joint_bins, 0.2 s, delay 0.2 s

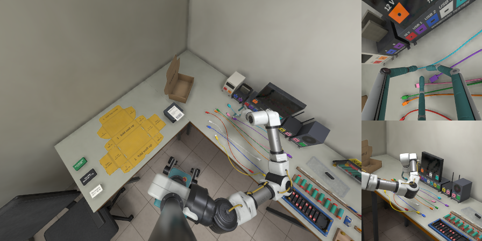R joints 71 49 -49 93 -119 79 20, 732 -227 53, 51 12 -85, -83 -19 -53, 28, tips 0 -21 199, 18 10 199, -17 10 200. Torso joints 231. Base. Camera 166 15 928, 34 16 -93, 42 -91 -1

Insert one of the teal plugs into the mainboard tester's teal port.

127 124 130 114 143 122 91 43 128 128 128 128 128 128 128 128 128 128 128 128 128
